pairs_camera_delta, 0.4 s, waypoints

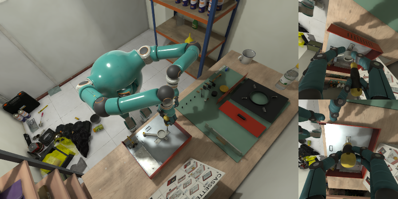R 96 105 836, 11 55 83, 76 49 -43, 22, tips 0 -21 144, 12 17 146, -12 20 146. L 117 47 920, -3 79 62, 88 31 -36, 42, tips 0 15 146, 12 -15 147, -12 -74 146. Base. Camera 972, -13 -54 -83

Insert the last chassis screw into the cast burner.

R: position x=+0 y=+2 z=+1 grip=-14 thumb thumb_x=+0 thumb_y=+35 thumb_z=-19 index index_x=+0 index_y=-31 index_z=-16 middle middle_x=+0 middle_y=-33 middle_z=-18 | L: position x=+0 y=+0 z=+0 rotation rx=+0.0 ry=-0.1 rz=+0.0 grip=+1 thumb thumb_x=+0 thumb_y=-1 thumb_z=+0 index index_x=+0 index_y=+0 index_z=+0 middle middle_x=+0 middle_y=+0 middle_z=+0 | base forward=+0 left=+0 turn_left=+0.0
